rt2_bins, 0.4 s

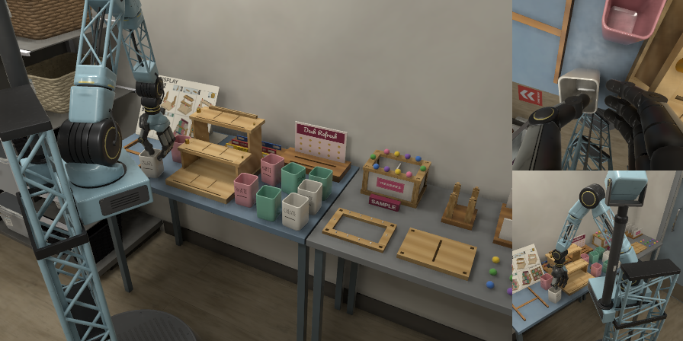R 363 387 115, -3 4 -100, 68 -73 -5, 25, tips 0 -26 176, 30 22 178, 0 23 178, -30 23 178. Base. Camera -137 -1249 1020, 43 74 -52, 85 -52 -3

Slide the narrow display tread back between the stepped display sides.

0 128 128 142 128 128 128 212 128 128 128 128 128 128 128 128 128 128 128 128 128 128 128
